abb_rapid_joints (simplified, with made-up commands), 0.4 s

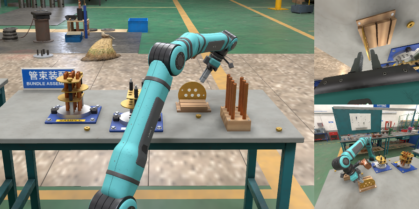R joints 53 32 64 25 101 -122, 642 -617 134, 17 47 -87, -94 33 0, 23. Base. Camera -1176 277 680, 89 -32 -32, -34 -94 0
MoveAbsJ [53.0,31.5,64.1,25.1,100.6,-122.4], v10, fine, tool0;
g_MoveTo 23.1;
Set_base [0.0,0.0,0.0];

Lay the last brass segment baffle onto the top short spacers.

MoveAbsJ [52.1,30.5,69.1,25.1,96.6,-123.3], v100, fine, tool0;
Set_base [0.2,-0.1,0.0];
